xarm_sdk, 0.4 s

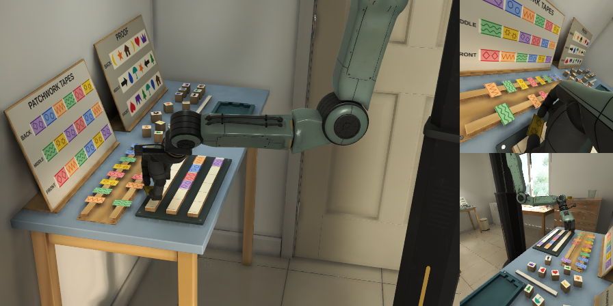R 554 148 837, 14 8 -99, 73 -68 5, 20, tips 22 28 129, 23 84 131, 8 52 84, -13 49 74. Base. Camera -183 1212 1565, 40 -81 -43, -89 -45 3
arm.set_servo_cartesian([554.4, 147.8, 836.9, 177.2, -8.9, 47.8])
arm.set_gripper_position(151)
arm.move_thumb(22.0, 28.5, 128.5)
arm.move_index(22.5, 83.6, 130.6)
arm.move_middle(7.9, 52.5, 83.7)
arm.move_ring(-13.4, 49.4, 74.1)
base.move(0.0, 0.0, 0.0)

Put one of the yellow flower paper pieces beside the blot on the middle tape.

arm.set_servo_cartesian([500.9, 95.8, 827.4, 179.1, -12.2, 17.6])
arm.set_gripper_position(137)
arm.move_thumb(22.0, 29.4, 128.0)
arm.move_index(22.6, 81.4, 129.5)
arm.move_middle(7.8, 52.5, 84.2)
arm.move_ring(-13.4, 49.4, 74.0)
